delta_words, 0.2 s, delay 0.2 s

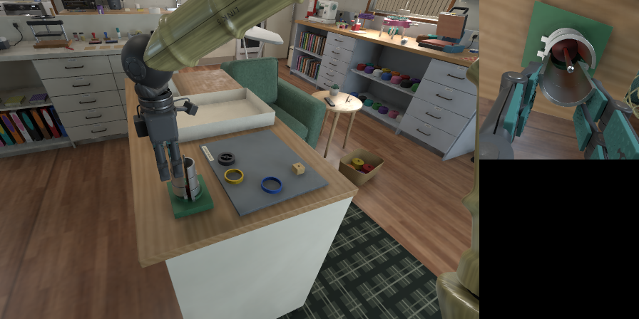R -156 348 430, 0 100 0, 39 1 -92, 45. Camera 474, 2 61 79, 100 -3 0

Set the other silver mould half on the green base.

R left 3 down 1 away 1 tipaway 0 close 11
